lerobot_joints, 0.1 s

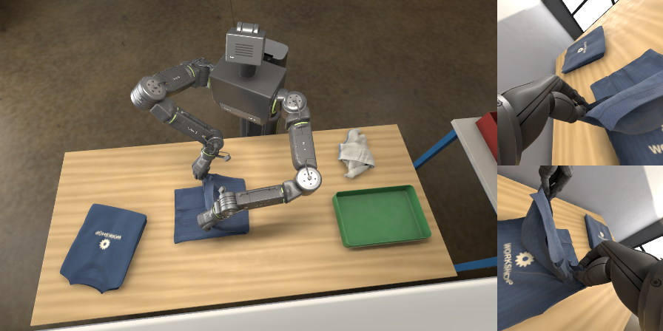R joints 121 10 -127 128 67 -73 140, 414 -40 176, 0 1 -100, 94 -33 -1, 0, tips 12 38 103, 14 52 104, 3 50 104, -11 47 102, -23 48 92. L joints 80 37 -84 91 77 -53 8, 587 70 176, 0 0 -100, -68 73 0, 0, tips 13 -36 103, 18 -44 106, 1 -43 105, -11 -38 103, -23 -40 92. Torso joints 744. Base. Camera 797 339 1320, -40 -18 -90, -42 91 1
{"right_j1.pos": 120.7, "right_j2.pos": 9.8, "right_j3.pos": -127.3, "right_j4.pos": 128.3, "right_j5.pos": 67.4, "right_j6.pos": -73.4, "right_j7.pos": 140.3, "right_grip.pos": 1, "right_thumb_x.pos": 12.4, "right_thumb_y.pos": 38.2, "right_thumb_z.pos": 103.4, "right_index_x.pos": 14.1, "right_index_y.pos": 52.3, "right_index_z.pos": 104.4, "right_middle_x.pos": 3.2, "right_middle_y.pos": 50.0, "right_middle_z.pos": 104.4, "right_ring_x.pos": -10.5, "right_ring_y.pos": 47.4, "right_ring_z.pos": 102.2, "right_little_x.pos": -22.9, "right_little_y.pos": 48.3, "right_little_z.pos": 92.0, "left_j1.pos": 79.9, "left_j2.pos": 36.6, "left_j3.pos": -84.4, "left_j4.pos": 90.8, "left_j5.pos": 76.6, "left_j6.pos": -52.8, "left_j7.pos": 8.4, "left_grip.pos": 0, "left_thumb_x.pos": 13.0, "left_thumb_y.pos": -36.5, "left_thumb_z.pos": 103.0, "left_index_x.pos": 18.5, "left_index_y.pos": -43.7, "left_index_z.pos": 106.0, "left_middle_x.pos": 1.3, "left_middle_y.pos": -42.6, "left_middle_z.pos": 104.6, "left_ring_x.pos": -10.8, "left_ring_y.pos": -38.3, "left_ring_z.pos": 102.5, "left_little_x.pos": -22.7, "left_little_y.pos": -40.0, "left_little_z.pos": 92.0, "t1.pos": 744.3, "forward.pos": 0.0, "left.pos": 0.0, "turn_left.pos": 0.0}

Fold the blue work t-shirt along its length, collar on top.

{"right_j1.pos": 120.8, "right_j2.pos": 9.4, "right_j3.pos": -127.0, "right_j4.pos": 128.2, "right_j5.pos": 67.7, "right_j6.pos": -73.6, "right_j7.pos": 140.5, "right_grip.pos": 1, "right_thumb_x.pos": 18.4, "right_thumb_y.pos": 70.8, "right_thumb_z.pos": 81.0, "right_index_x.pos": 16.5, "right_index_y.pos": 33.4, "right_index_z.pos": 96.8, "right_middle_x.pos": 4.1, "right_middle_y.pos": 40.4, "right_middle_z.pos": 100.7, "right_ring_x.pos": -10.4, "right_ring_y.pos": 47.0, "right_ring_z.pos": 101.6, "right_little_x.pos": -22.8, "right_little_y.pos": 48.4, "right_little_z.pos": 92.0, "left_j1.pos": 79.9, "left_j2.pos": 37.1, "left_j3.pos": -84.3, "left_j4.pos": 91.3, "left_j5.pos": 76.7, "left_j6.pos": -52.7, "left_j7.pos": 8.4, "left_grip.pos": 0, "left_thumb_x.pos": 17.8, "left_thumb_y.pos": -68.5, "left_thumb_z.pos": 82.3, "left_index_x.pos": 14.7, "left_index_y.pos": -19.5, "left_index_z.pos": 92.8, "left_middle_x.pos": 4.6, "left_middle_y.pos": -33.0, "left_middle_z.pos": 98.9, "left_ring_x.pos": -10.8, "left_ring_y.pos": -38.2, "left_ring_z.pos": 102.5, "left_little_x.pos": -23.5, "left_little_y.pos": -40.7, "left_little_z.pos": 91.9, "t1.pos": 744.3, "forward.pos": 5.6, "left.pos": -8.3, "turn_left.pos": 0.0}
